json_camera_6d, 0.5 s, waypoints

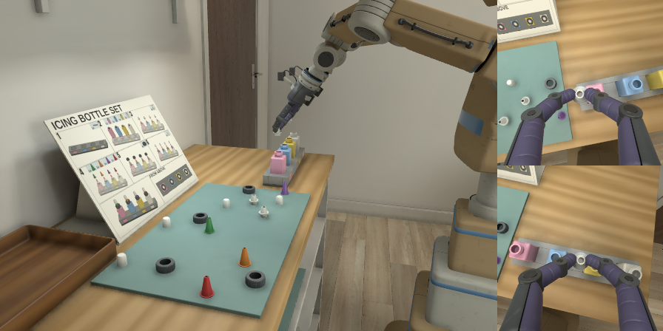R 133 -163 1300, -54 78 31, 11 -30 95, 10, tips 0 -13 146, 0 14 147. L 86 -111 1137, -49 73 48, 44 -27 86, 10, tips 0 13 146, 0 -13 146. Base. Camera 425, 0 -95 -30
{"right": {"position": [0.133, -0.163, 1.300], "rotation": [-0.833, -0.549, -0.077, 0.111, -0.301, 0.947], "gripper": 0.010, "thumb": [0.000, -0.013, 0.146], "index": [0.000, 0.014, 0.147]}, "left": {"position": [0.086, -0.111, 1.137], "rotation": [-0.756, -0.627, 0.189, 0.438, -0.270, 0.857], "gripper": 0.010, "thumb": [0.000, 0.013, 0.146], "index": [0.000, -0.013, 0.146]}, "base": [0.000, 0.000, 0.000]}

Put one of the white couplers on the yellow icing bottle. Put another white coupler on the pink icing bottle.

{"right": {"position": [0.131, -0.162, 1.296], "rotation": [-0.833, -0.547, -0.079, 0.111, -0.305, 0.946], "gripper": 0.000, "thumb": [0.000, -0.010, 0.145], "index": [0.000, 0.009, 0.145]}, "left": {"position": [0.084, -0.110, 1.133], "rotation": [-0.749, -0.635, 0.189, 0.444, -0.271, 0.854], "gripper": 0.000, "thumb": [0.000, 0.011, 0.145], "index": [0.000, -0.008, 0.145]}, "base": [0.005, -0.029, -0.018]}
